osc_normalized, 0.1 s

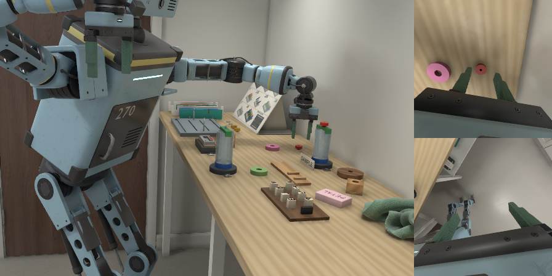R 307 -396 360, 0 0 -100, 0 -100 0, 110. L 543 557 55, 0 0 -100, 94 33 0, 50. Base. Camera 906 -1196 461, -39 89 -24, 91 42 5

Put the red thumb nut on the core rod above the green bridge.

[0.000, 0.000, 0.000, 0.000, 0.000, 0.000, -1.00, -0.009, -0.016, -0.069, 0.000, 0.000, 0.000, 0.09, 0.000, 0.000, 0.000]
